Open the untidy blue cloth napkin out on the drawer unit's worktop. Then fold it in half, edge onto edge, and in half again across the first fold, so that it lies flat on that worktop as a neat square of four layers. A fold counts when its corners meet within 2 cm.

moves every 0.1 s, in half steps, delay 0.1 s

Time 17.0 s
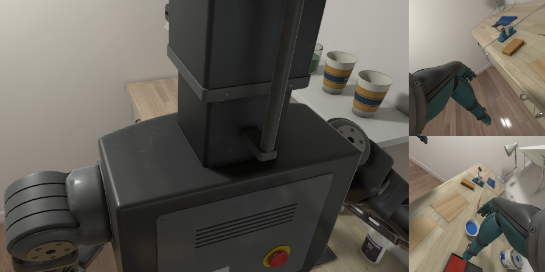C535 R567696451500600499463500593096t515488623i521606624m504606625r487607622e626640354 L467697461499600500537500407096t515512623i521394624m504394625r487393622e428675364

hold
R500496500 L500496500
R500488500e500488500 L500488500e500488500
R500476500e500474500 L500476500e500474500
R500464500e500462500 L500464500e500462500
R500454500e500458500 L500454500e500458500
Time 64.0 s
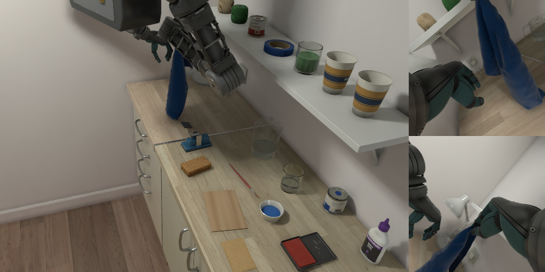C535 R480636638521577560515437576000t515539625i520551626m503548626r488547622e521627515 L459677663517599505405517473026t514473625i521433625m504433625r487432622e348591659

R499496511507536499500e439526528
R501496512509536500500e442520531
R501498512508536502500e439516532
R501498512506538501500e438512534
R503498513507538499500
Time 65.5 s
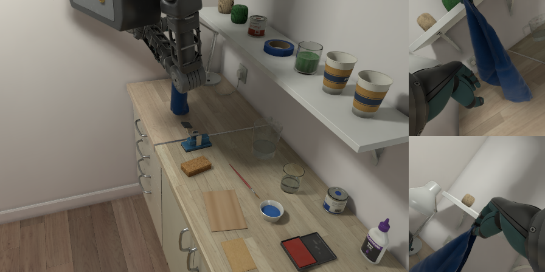C535 R482634643553570547553429547000t515539625i520551626m503548626r488547622e491634531 L459677663517599505405517473026t514473625i521433625m504433625r487432622e348591659

hold
hold
hold
hold
hold
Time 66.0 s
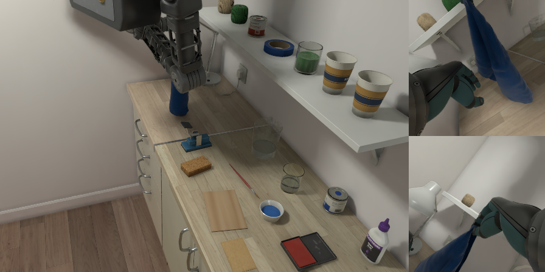C535 R482634643553570547553429547000t515539625i520551626m503548626r488547622e491634531 L459677663517599505405517473026t514473625i521433625m504433625r487432622e348591659

hold
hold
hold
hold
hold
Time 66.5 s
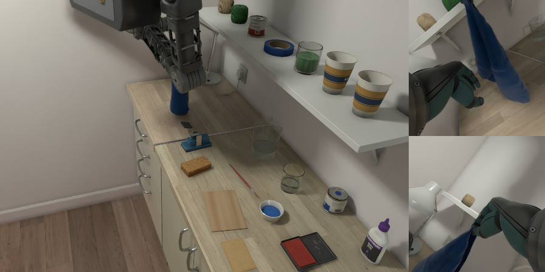C535 R482634643553570547553429547000t515539625i520551626m503548626r488547622e492634531 L459677663517599505405517473026t514473625i521433625m504433625r487432622e348591659

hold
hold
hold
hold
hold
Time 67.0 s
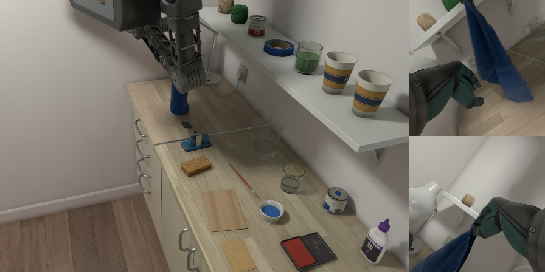C535 R482634643553570547553429547000t515539625i520551626m503548626r488547622e492634531 L459677663517599505405517473026t514473625i521433625m504433625r487432622e348591659

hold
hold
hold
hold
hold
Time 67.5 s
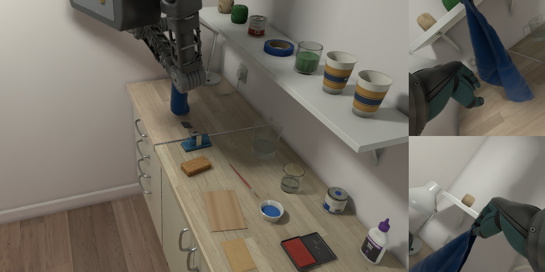C535 R482634643553570547553429547000t515539625i520551626m503548626r488547622e492634531 L459677663517599505405517473026t514473625i521433625m504433625r487432622e348591659

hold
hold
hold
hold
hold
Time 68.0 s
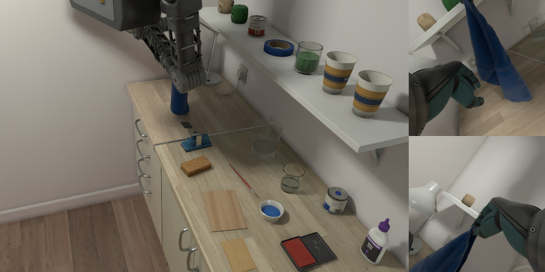C535 R482634643553570547553429547000t515539625i520551626m503548626r488547622e492634531 L459677663517599505405517473026t514473625i521433625m504433625r487432622e348591659

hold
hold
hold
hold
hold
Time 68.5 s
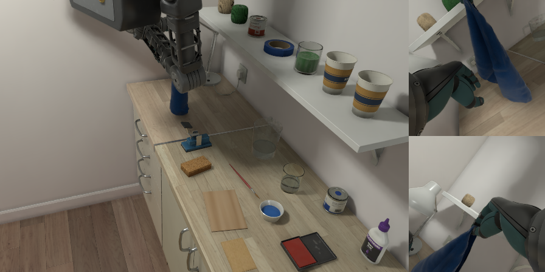C535 R482634643553570547553429547000t515539625i520551626m503548626r488547622e492634531 L459677663517599505405517473026t514473625i521433625m504433625r487432622e348591659

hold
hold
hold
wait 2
R501500498496496500500
R499500497489490499500
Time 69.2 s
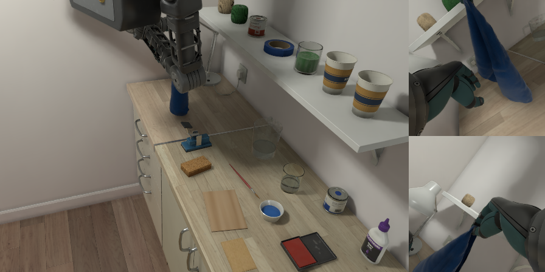C535 R482635643553571547553429547000t515539625i520551626m503548626r488547622e492634531 L459677663517599505405517473026t514473625i521433625m504433625r487432622e348591659

R500502496482482495500
R500502496478476495500
R501502494476474495500
R500502496478474495500
R498502495478474495500
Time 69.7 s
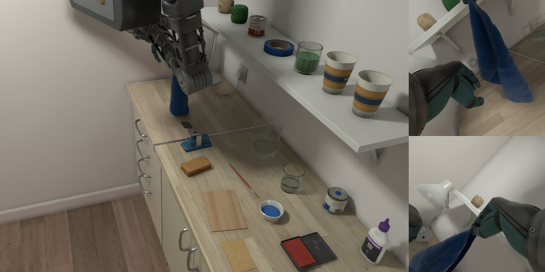C535 R482635641547577543540438567000t515539625i520551626m503548626r488547622e497634528 L459677663517598505405517473026t514473625i521433625m504433625r487432622e348591659

R500502496475474496500
R498502495475474496500e538492501
R500502496476474495500
R499502493476474495500
R498504495475474496500
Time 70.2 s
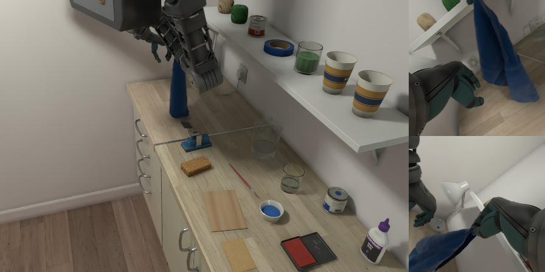C535 R482636640542583536519453586000t515539625i520551626m503548626r488547622e505632527 L459677663517598505405517473026t514473625i521433625m504433625r487432622e348591659

R500502496475474496500
R500502496476474495500
R498502495478474495500
R498504495475474496500
R499502497475474496500
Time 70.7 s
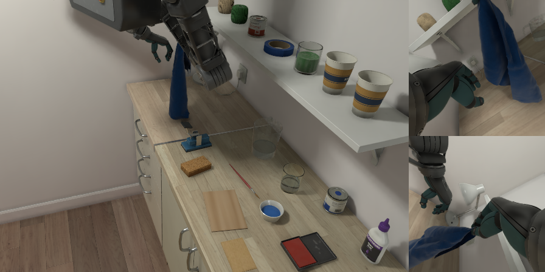C535 R481638638538589527495473596000t515539625i521551626m503549626r488547622e513629529 L459677663517599505405517473026t514473625i521433625m504433625r487432622e348591659

R499502497476474495500
R498504495476474495500
R498504495475476496500
R497502496477476497500
R497502496477476497500
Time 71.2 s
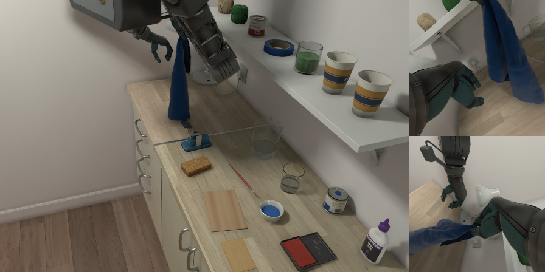C535 R480639636537592516472495596000t515539625i521551626m503549626r488547622e519625535 L459677663517599505405517473026t514473625i521433625m504433625r487432622e348591659

R497502496479478496500
R499502497486484497500
R499502497492492498500
hold
hold
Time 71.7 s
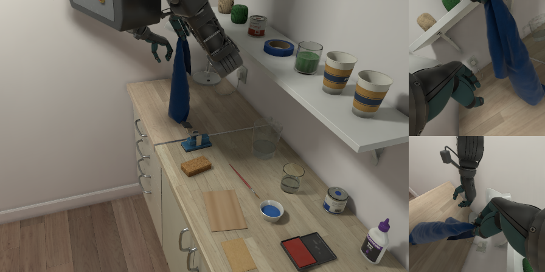C535 R480639635537592509459508591000t515539625i521551626m503549626r488547622e521622540 L459677663517599505405517473026t514473625i521433625m504433625r487432622e348591659

hold
hold
R500502500499492497500
R498502499499484493500
R497502496497474487500
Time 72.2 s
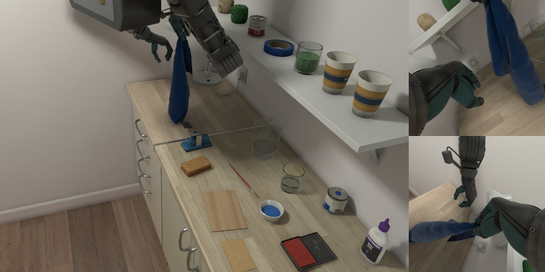C535 R480639635538592510456509589000t515539625i521551626m503549626r488547622e522622540 L459677663517599505405517473026t514473625i521433625m504433625r487432622e348591659

R496502496496470485500
R496504496496466485500
R494504495496466485500e526480506
R496504496496466485500
R497504496496466485500
